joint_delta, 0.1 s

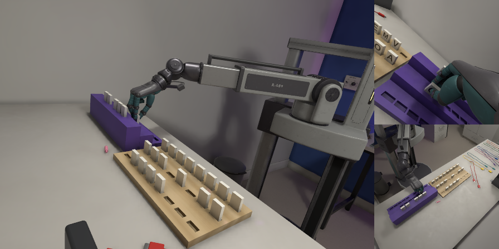R joints 51 89 124 34 -52 -49, 573 -497 909, 19 -6 -98, 95 -25 20, 6, tips 14 38 122, 23 60 122, 5 58 122, -8 29 64, -17 31 56. Torso joints 596. Base. Camera 1192 92 1200, -81 -49 -33, -56 81 17

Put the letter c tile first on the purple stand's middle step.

R502494497520514485501t500499500i500501500m500500499r499500500l500500501 B500500500
